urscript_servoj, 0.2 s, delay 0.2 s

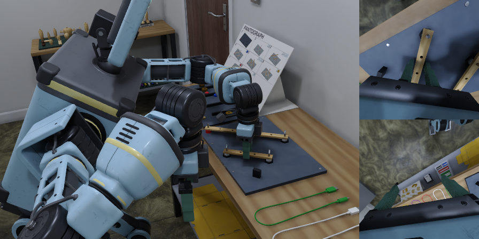R joints 146 81 -82 125 -67 114 -130, 349 -384 231, 0 -1 -100, 0 100 -1, 110. L joints 113 20 -83 91 82 -94 51, 528 60 30, 0 0 -100, 32 95 0, 28. Torso joints 342. Base. Camera 386 -995 744, -6 88 -48, 100 3 -8
servoj([2.5497, 1.4110, -1.4270, 2.1867, -1.1694, 1.9838, -2.2772]) # right
rq_move(0) # right
servoj([1.9732, 0.3499, -1.4560, 1.5866, 1.4279, -1.6350, 0.8953]) # left
rq_move(191) # left
set_torso([0.342])
set_base([0.000, 0.000, 0.0000])

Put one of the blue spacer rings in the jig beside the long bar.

servoj([2.5498, 1.4097, -1.4268, 2.1871, -1.1687, 1.9839, -2.2753]) # right
servoj([2.0327, 0.4070, -1.3921, 1.6414, 1.4987, -1.7223, 0.9478]) # left
set_base([0.000, 0.000, 0.0005])
